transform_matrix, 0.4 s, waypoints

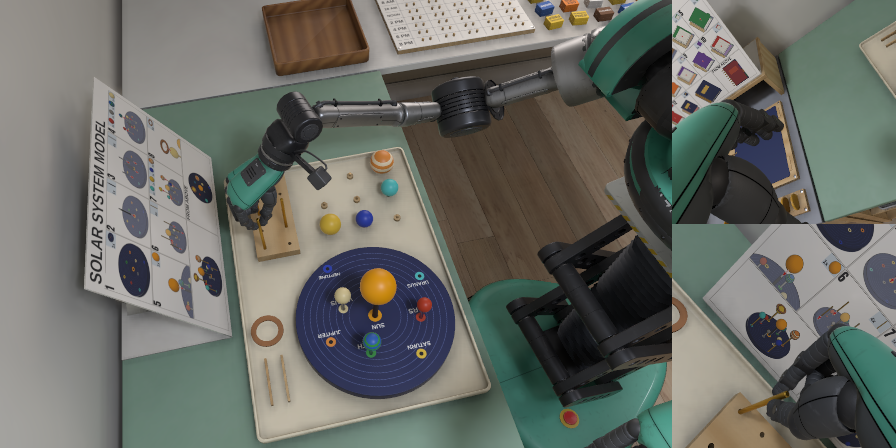R 684 -286 113, 0 -1 -100, 99 16 0, 0, tips 15 40 125, 16 56 125, 6 44 70, -10 40 62, -21 40 56. L 404 252 320, 0 0 -100, -100 -1 0, 96, tips 15 12 123, 21 -106 124, 4 -106 125, -12 -107 122, -28 -104 102. Base. Camera 717 257 911, -17 -52 -84, -94 34 -2
right matrix: -0.156 0.988 -0.002 0.684 0.988 0.156 -0.005 -0.286 -0.005 -0.003 -1.000 0.113; gripper: 0.000; thumb: 0.015 0.040 0.125; index: 0.016 0.056 0.125; middle: 0.006 0.044 0.070; ring: -0.010 0.040 0.062; little: -0.021 0.040 0.056
left matrix: 0.011 -1.000 0.001 0.404 -1.000 -0.011 -0.005 0.252 0.005 -0.001 -1.000 0.320; gripper: 0.096; thumb: 0.015 0.012 0.123; index: 0.021 -0.106 0.124; middle: 0.004 -0.106 0.125; ring: -0.012 -0.107 0.122; little: -0.028 -0.104 0.102
base: 0.000 0.000 0.000

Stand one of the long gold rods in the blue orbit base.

right matrix: -0.164 0.986 0.002 0.680 0.986 0.164 -0.002 -0.272 -0.003 0.001 -1.000 0.142; thumb: 0.016 0.046 0.123; index: 0.017 0.051 0.124; middle: 0.006 0.044 0.069; ring: -0.010 0.041 0.061; little: -0.021 0.040 0.055
